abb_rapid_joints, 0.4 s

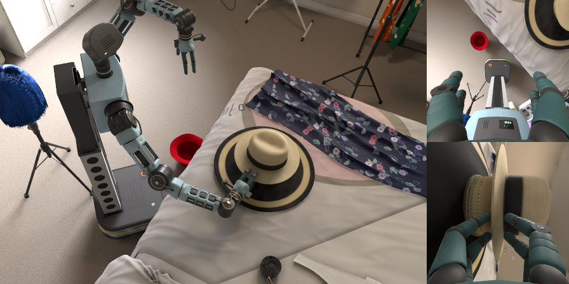R joints 23 43 12 45 -62 73 85, 579 -484 949, 79 60 -12, 11 6 99, 23, tips 19 -20 131, 19 19 131, -19 18 131, -19 -19 131. L joints 142 9 -109 75 -38 97 -30, 412 -1 1264, 0 0 -100, 0 -100 0, 112, tips 19 66 131, 19 -66 131, -19 -66 131, -19 66 131. Torso joints 725. Camera 71 -1253 2389, 22 56 -80, 95 -32 4
T_ROB_R: MoveAbsJ [22.5,42.7,11.6,44.7,-62.3,72.7,84.9], vmax, fine, tool0;
T_ROB_R: g_MoveTo 23.2;
T_ROB_R: Set_thumb [18.9,-20.3,130.9];
T_ROB_R: Set_index [18.6,19.0,130.8];
T_ROB_R: Set_middle [-18.6,17.8,130.5];
T_ROB_R: Set_ring [-18.6,-18.6,130.7];
T_ROB_L: MoveAbsJ [142.3,8.8,-109.0,74.7,-38.5,97.2,-29.8], vmax, fine, tool0;
T_ROB_L: g_MoveTo 111.7;
T_ROB_L: Set_thumb [18.6,66.1,131.0];
T_ROB_L: Set_index [18.6,-66.1,131.0];
T_ROB_L: Set_middle [-18.6,-66.1,131.0];
T_ROB_L: Set_ring [-18.6,66.1,131.0];
Set_torso [725.0];

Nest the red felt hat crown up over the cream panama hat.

T_ROB_R: MoveAbsJ [20.0,43.7,12.8,46.7,-61.7,72.9,85.6], vmax, fine, tool0;
T_ROB_R: g_MoveTo 24.7;
T_ROB_R: Set_thumb [18.9,-21.4,130.9];
T_ROB_R: Set_index [18.6,21.3,130.8];
T_ROB_R: Set_middle [-18.6,21.2,131.1];
T_ROB_R: Set_ring [-18.6,-21.0,130.8];
